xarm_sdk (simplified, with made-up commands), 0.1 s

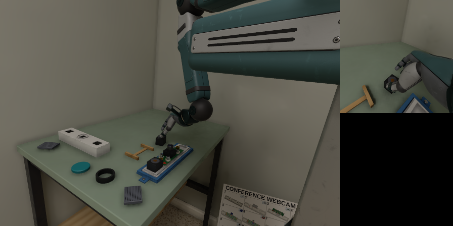R 475 14 860, 43 39 -81, 80 -58 15, 30, tips 15 16 124, 15 78 125, 6 44 74. Base. Camera -107 387 1133, 79 -55 -26, -55 -83 8
arm.set_servo_cartesian([475.0, 13.9, 859.6, 169.4, -34.0, 60.2])
arm.set_gripper_position(263)
arm.move_thumb(15.0, 16.0, 124.2)
arm.move_index(15.1, 77.6, 125.2)
arm.move_middle(6.5, 43.8, 74.1)
base.move(0.0, 0.0, 0.0)

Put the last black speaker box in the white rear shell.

arm.set_servo_cartesian([475.8, 14.2, 859.6, 167.0, -27.0, 66.9])
arm.set_gripper_position(265)
arm.move_thumb(15.0, 15.8, 124.2)
arm.move_index(15.1, 77.7, 125.2)
arm.move_middle(6.5, 43.8, 74.2)
